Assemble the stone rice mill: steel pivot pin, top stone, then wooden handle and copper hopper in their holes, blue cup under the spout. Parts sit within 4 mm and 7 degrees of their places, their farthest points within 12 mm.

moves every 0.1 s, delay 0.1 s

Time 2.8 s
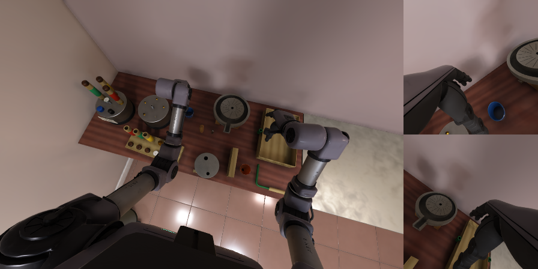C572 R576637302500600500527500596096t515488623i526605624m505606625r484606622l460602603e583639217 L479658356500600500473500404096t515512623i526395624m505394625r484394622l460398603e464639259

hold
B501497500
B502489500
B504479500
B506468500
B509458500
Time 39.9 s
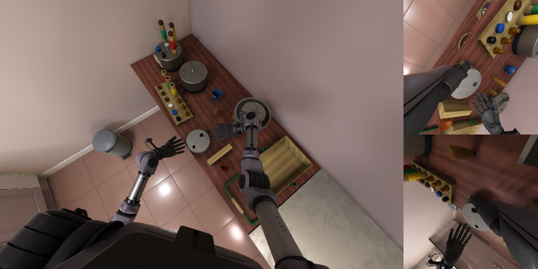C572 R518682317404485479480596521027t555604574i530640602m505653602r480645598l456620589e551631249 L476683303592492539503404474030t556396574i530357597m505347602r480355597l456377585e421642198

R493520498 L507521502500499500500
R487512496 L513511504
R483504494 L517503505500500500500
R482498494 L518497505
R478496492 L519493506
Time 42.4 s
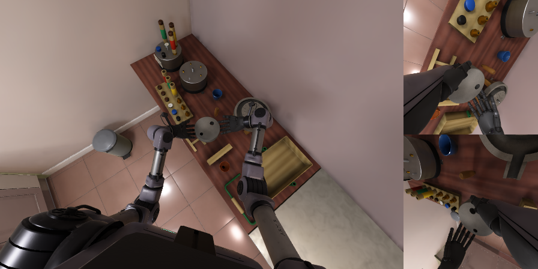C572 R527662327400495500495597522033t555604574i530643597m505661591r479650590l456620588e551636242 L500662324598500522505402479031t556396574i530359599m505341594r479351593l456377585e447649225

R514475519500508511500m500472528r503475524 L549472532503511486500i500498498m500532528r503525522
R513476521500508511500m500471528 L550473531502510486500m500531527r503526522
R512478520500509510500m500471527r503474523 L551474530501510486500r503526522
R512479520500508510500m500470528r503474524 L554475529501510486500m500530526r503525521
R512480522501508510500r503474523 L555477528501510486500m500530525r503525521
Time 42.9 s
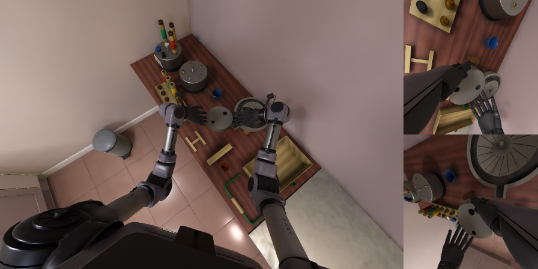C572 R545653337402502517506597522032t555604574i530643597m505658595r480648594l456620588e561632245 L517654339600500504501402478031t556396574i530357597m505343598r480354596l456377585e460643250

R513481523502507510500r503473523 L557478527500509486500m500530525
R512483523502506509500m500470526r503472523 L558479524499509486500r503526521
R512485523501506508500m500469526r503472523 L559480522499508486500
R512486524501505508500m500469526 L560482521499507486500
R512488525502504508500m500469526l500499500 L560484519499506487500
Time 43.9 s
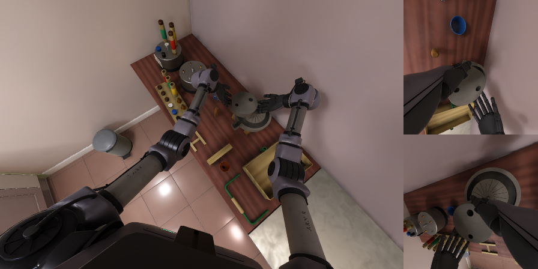C572 R574649353408518535525595516030t555604574i530643597m505656599r480645598l456619589e574617257 L551648360599503485499403477031t556396574i530357597m505344599r480355597l456377585e478614282

R483497510504499512500 L526493495m500529524
R480496508 L523492493
Lm500529524r503526521
hold
R478493508 L521490492
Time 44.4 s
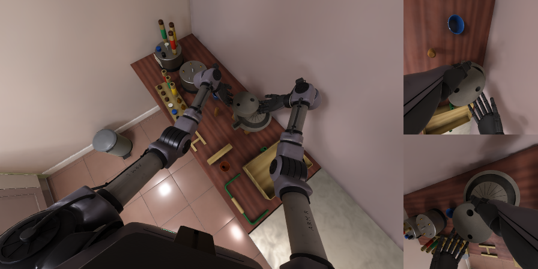C572 R575651353408519535526595515030t555604574i530643597m505656599r480645598l456620588e574616258 L552649361599503485499403477030t556396574i530357597m505345600r480356598l456377585e478613283

hold
Lm500529523r503525520
hold
Rr503474520
R475493508 L518490491 B501499498
R470493508505497513500 L513490491496500486500 B503498496
R466493508 L509490491 B505497493
R461492508504496512500 L504490491497500485500 B507495490
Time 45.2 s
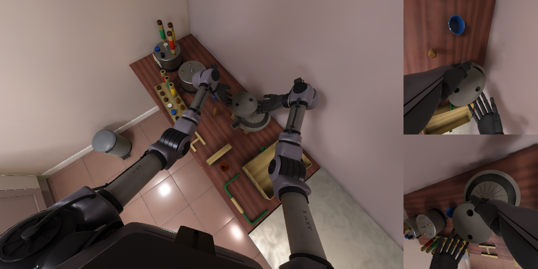C572 R573651354408519535526595516030t555604574i530643597m505655599r480644598l456620588e573617258 L550649361599504486500403477030t556396574i530357597m505345600r480356598l456377585e478615282

R457492507504496512500 L500490491497499485500 B508494487
R453492506504495513500 L496491490497498485500 B510493486
R450494506504495513500 L493491490497498485500r503524519 B511492484
R447493506504495513500 L490491490497498485500 B512491483
R446493505504494513500r503475520 L489490490498498485500 B512491481
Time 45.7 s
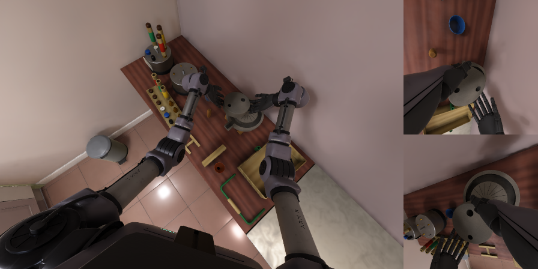C572 R558653349407520530526595516030t555604574i530643597m505655600r480644598l456620588e564622253 L535651354600503491501403477030t556396574i530357597m505345600r480356598l456377585e469628271

R447493504504494514500 L490491490498498485500 B512491482
R446493503504495514500 L489491490498498485500 B513491482
R447492502503495513500 L490491490498498485500 B512491482
R449493502503495513500 L492491491498498485500 B511492483
R452494502503495514500 L495491491498498484500 B510493485
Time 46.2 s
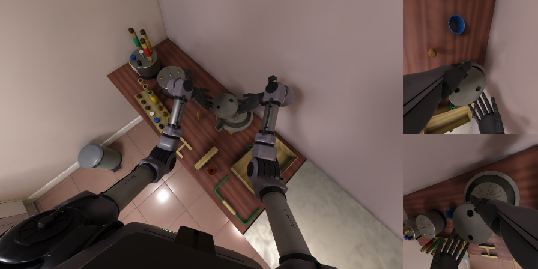C573 R542651348405520524525595518030t555604574i530643597m505655600r480645597l456620588e552623253 L519650352600504497503403477030t556396574i530357597m505345600r480356598l456377585e459634265

R455494502503496514500 L498491492499499484500m500530524 B509494487
R459492502503496514500 L503491494499500485500 B507495490
R464493502 L508491495499500485500r503523518 B505496492
R468493502 L512491496m500530524 B504497495
hold
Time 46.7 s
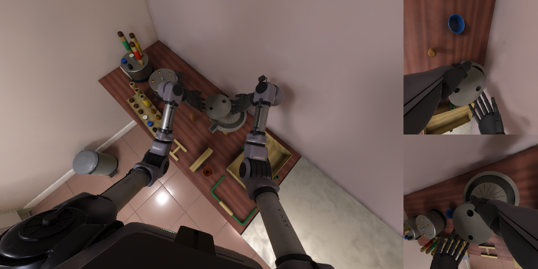C572 R532653349404520520524595519030t555604574i530643597m505655599r480645597l456620588e546625255 L509651352600504501504403477030t556396574i530357597m505345600r480356598l456377585e451639264

L519491498
Rr503474520
hold
hold
R480493504 L524491498
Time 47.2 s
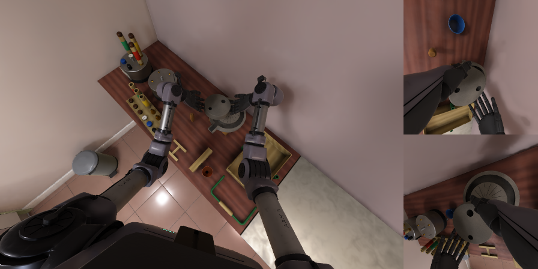C572 R531653349404520520524595519030t555604574i530643597m505655600r480645598l456620588e545625255 L508651351600504501504403477030t556396574i530357597m505345600r480356598l456377585e450639263

R483492504502499513500 L528491498499502485500
R488492503502501511500 L536490499499504486500r503522518
R492493503503503510500 L542489500499506487500
R497495503502505508500 L550490501499508489500
R500495504502507507500 L556490500499510490500m500531524
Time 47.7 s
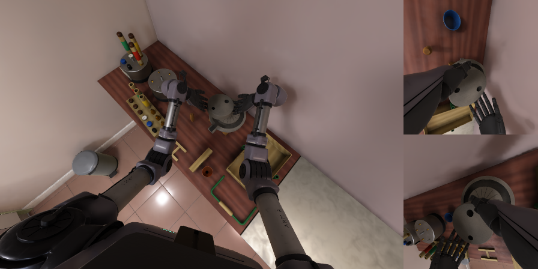C572 R537653348407525525530594517030t555604574i530643597m505655600r480645598l456620588e547626254 L516651352600508495506403477030t556396574i530357597m505345600r480356598l456377585e458635267

R500495505502507507500r503475520 L556490500500510490500
R498496506503506507500 L552492499499509490500
R494496506503504509500 L546494497498507489500
R490496507503502511500 L538494495498505488500
R486496507504500511500r503474521 L532494494
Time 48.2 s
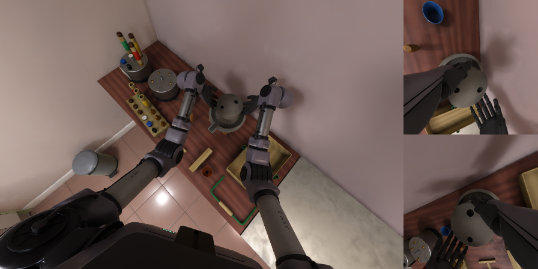C572 R547652349412534535539591511030t555604574i530643597m505656599r480645597l456620588e549625253 L530650354597515483510404474030t556396574i530357597m505345600r480355597l456377585e469624274

R482496508 L527494494
hold
R479495507r503473521
hold
hold
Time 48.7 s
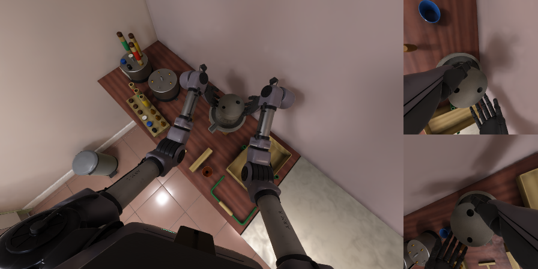C572 R547655348413534535540591511030t555604574i530643597m505656599r480645597l456620588e549628252 L531652353597515483510404474030t556396574i530357597m505345600r480355597l456377585e469626274

R479493508 L522493494
Rr503473521
R478494508505499512500 L522493493r503522519
R476497506506499511500 L519497491498502484500
R474501504507499509500 L516501489499502483500
R473502503507498509500 L516502489499501483500m500531525
R475500504507498510500 L517499492499501483500
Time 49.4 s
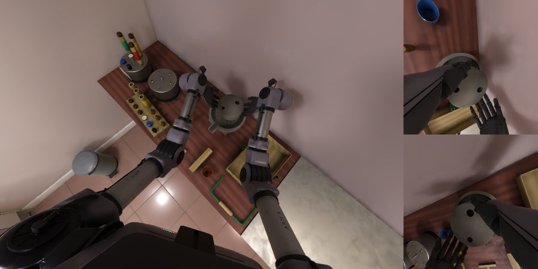C572 R545660348414536536543590513030t555604574i530643597m505655599r480645597l456620588e546633251 L529658353598513483508404472031t556396574i530357597m505344599r480354596l456377585e467632272

R478496507 Lr503523520
L521492494
R479495507
Lr503524520
L522492493
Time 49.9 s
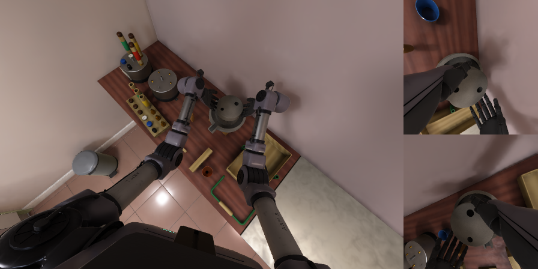C572 R545658347414536537544589515030t555604574i530643597m505655599r480645597l456620588e545631249 L529656352598511483506405470031t556396574i530357597m505344599r480354596l456377585e467630271

R481498508 L523495494497502487500
R482502508504498514500 L524498494496502488500
R482505507 L524501494r503524520
R480507507 L523504494
R479508507 L522505494r503525520
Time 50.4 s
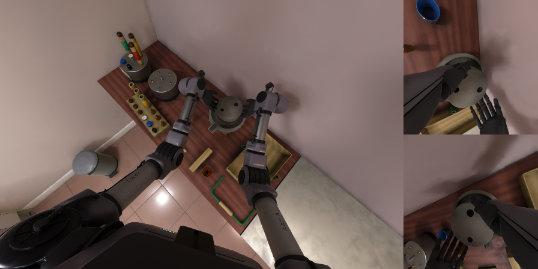C572 R546661347414535536542590514030t555604574i530643597m505655599r480645597l456620588e547631249 L530659352598513483508405471031t556396574i530357597m505344599r480354596l456377585e467629271

R479508507 L521505494
R479505506 L522503493
R479503506 L522500493r503525520
R479501506 L522498492
R479499506 L522496492r503526521
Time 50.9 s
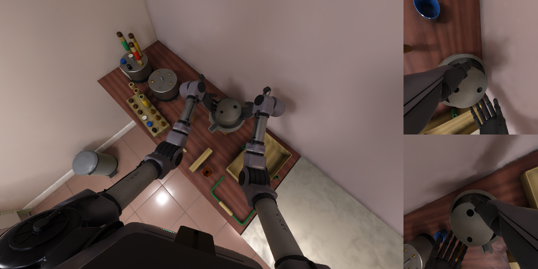C572 R546667347414535536542589515030t555604574i530643597m505655600r480645597l456620588e547631248 L530665352598513483508405470031t556396574i530357597m505344599r480355597l456377585e466629271

hold
hold
R483498504r503474520 L517495493
R489498503 L511495496
R498497502 L502494500
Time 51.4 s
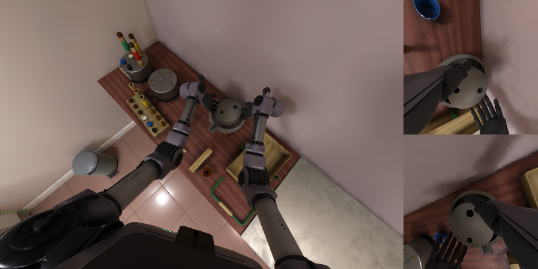C572 R546671347414535536543589515029t555604574i530643597m505653602r480643600l456620588e548635248 L528669353598513483508405470029t556396574i530357597m505346602r480357599l456377585e465633272

R506495501 L495492504
R511494501m500474518r502478515 L492491507r502521515
R512493502m500480513 L492492507m500520513r502514509
R508495501m500487508r501490506 L494495504m500513509r501509504
R504495501m500494504r500497502 L497496503m500507505r500499499
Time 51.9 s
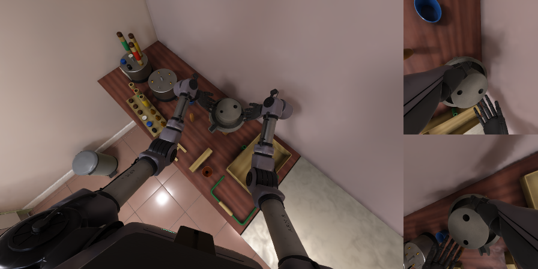C572 R554666345411528536536592517020t555604574i530643597m505635618r482623615l456620588e556632247 L523663355598505481500404473020t556396574i530357597m505364617r482376615l456377585e459629275

R501492501m500499501r500502499 L499492501m500502502r500493496
R499485501m500502499r500506497 L500484501m500501500r499487492
R501476501500498499500m500504497 L497473500r498484487
R503472498499496495500m500505496r499510493 L490465500m500497498r498486487
R510479493497493490500m500509492r499513490 L473467500m500485488
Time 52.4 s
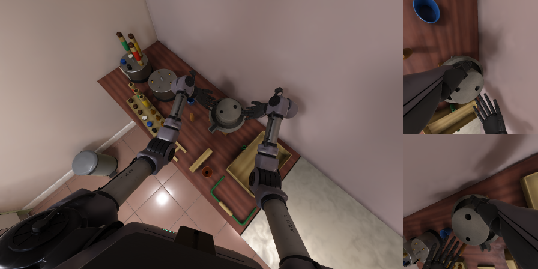C572 R554662346410528534535592518021t556604574i530643597m505637617r482628613l456620588e556634249 L521658356598501482496404473020t556396574i530357597m505366618r481362604l456377585e457633275

R515490486496490487500m500512489r499511490 L458473500m500483486r500496496
R518496483496489486500m500510491r499506494 L451480499m500488488
R518498482496489485500m500507494r500502497 L451486499m500494494
R518499482497489484500m500504496r499505495 L458492499
R517499482497489484500 L468498500500500500500m500499499
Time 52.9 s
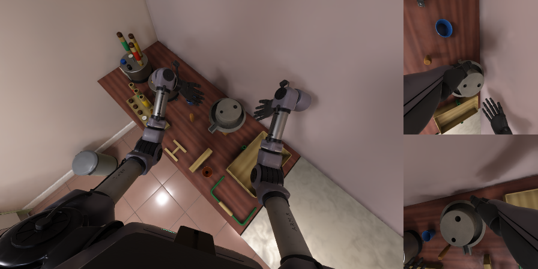C572 R563659338416551516554582520028t555604574i530643597m505652604r481638605l456620588e557632251 L499647356598501482496404473029t556396574i530357597m505347603r480355598l456377585e439636275

R517500482498490485500 L482502500
R517499482499490484500m500501499r500503496 L491503500
R516500482499490484500r500503496l500499500 L497503500
R516500481499489484500
R517500481500489484500
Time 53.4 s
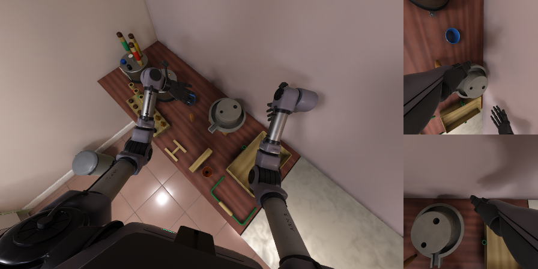C572 R572659327433574500571564530029t555604574i530643597m505654602r480642601l456619590e554634248 L491647356598501482496404473029t556396574i530357597m505347602r480355598l456377585e434637275

R517500481501489485500l499504495
R516501481501490485500
R516500481502490484500
R515500481503489484500
R515500480503489485500
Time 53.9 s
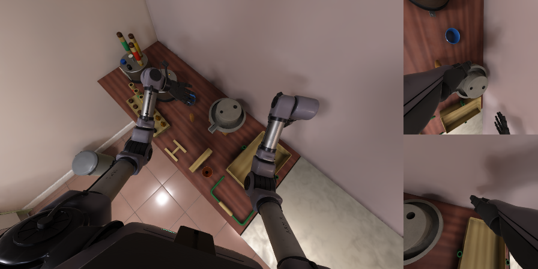C572 R582660317458590492579541546029t555604574i530643597m505654602r480643601l456620589e551640241 L491647356598501482496404473029t556396574i530357597m505347602r480355598l456377585e434636275

R516501480504490485500
R516501480505490485500
R515501479505490485500
R515500480505490486500
R515501480505490487500
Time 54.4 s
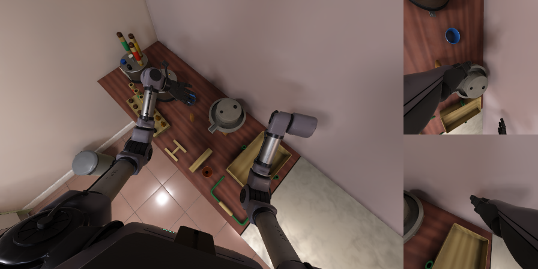C572 R592660306486599494576514563029t555604574i530643597m505654602r480643601l456620589e549648227 L491647356598501482496404473029t556396574i530357597m505347602r480355598l456377585e435636275

R514502482505492489500
R509502488504495493500
R505502494
hold
R501501500500500500500
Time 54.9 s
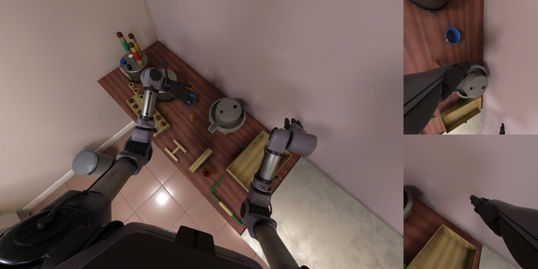C572 R597661300500600500570500572029t555604574i530643597m505654602r480643601l456620589e550651218 L491647356598501482496404473029t556396574i530357597m505347602r480355598l456377585e435636275

hold
hold
hold
B499500494
B498499483
B496497469
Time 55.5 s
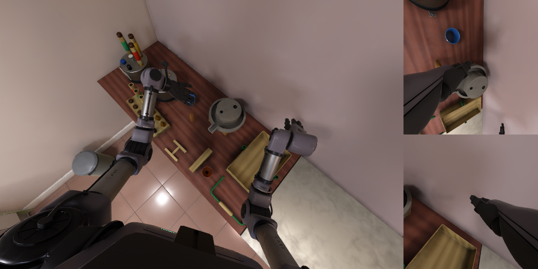C572 R598661299500600500570500571029t555604574i530643597m505654602r480643601l456620589e550651217 L492647356598501482496404473029t556396574i530357597m505347602r480355598l456377585e435637275

B495496457
B493496447
B492496439
B491495432
B491495426
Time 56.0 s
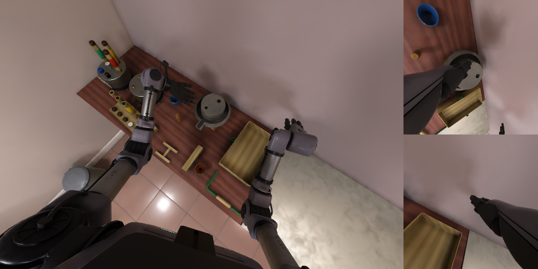C571 R600657297500600500572500570029t555604574i530643597m505654602r480643601l456620589e551647216 L495643355598501479495404473029t556396574i530357597m505347602r480355598l456377585e436632276

B491495423
R499500500 B490495422
B490494422
B491494426
B492495432
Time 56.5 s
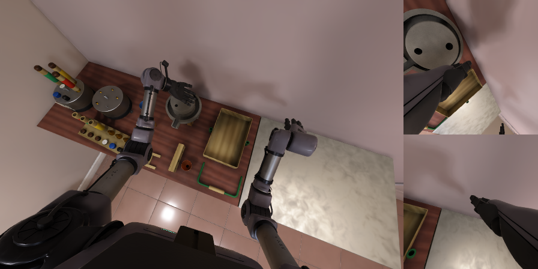C573 R604660287500600500575500566029t555604574i530643597m505654602r480643601l456620589e552650206 L503646350597501475494404474029t556396574i530357597m505347602r480355598l456377585e442635275

B492496439
B493497447
B495497458
B497498470
B498498482
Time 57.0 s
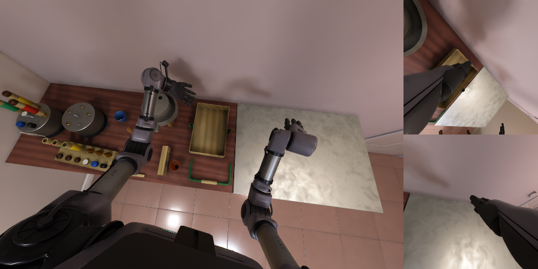C572 R603657296500600500572500570029t555604574i530643597m505654602r480643601l456620589e554647214 L498643354598501479495404473029t556396574i530357597m505347602r480355598l456377585e440632276

hold
hold
hold
hold
hold
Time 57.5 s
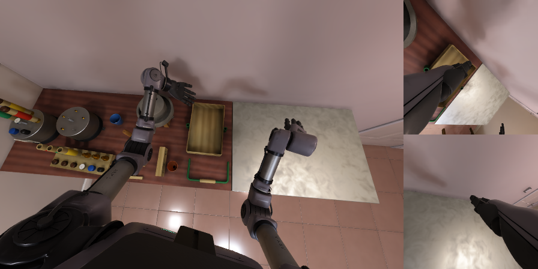C571 R598654299500600500571500570029t555604574i530643597m505654602r480643601l456620589e549644218 L493640357598501480496404473029t556396574i530357597m505347602r480355598l456377585e434629277

Lt501500501i500501501l500499498
Lt515513508i499507508m500504504r500501501
Lt522541526i498519518m500515513r501509508l500501501
Lt506570542i497528522m500530519r502518515l502507508
Lt467588542i497528518m500533516r503529519l503511511
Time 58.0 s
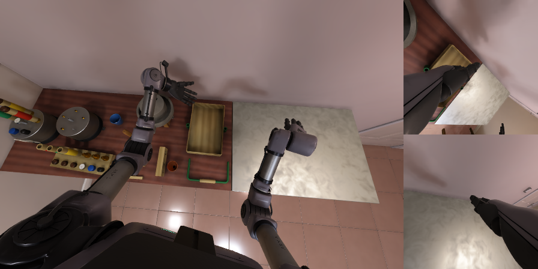C571 R598654299500600500571500570029t555604574i530643597m505654602r480643601l456620589e549644218 L493640357598501480496404473049t576433599i528375614m505363616r481365606l456381589e434629277

Lt444576525m500529510r502522513l504517514
Li499510504m500517504r501513506
Lt479519499m500509502r501510504
Lt488509497m500503500
L498500500
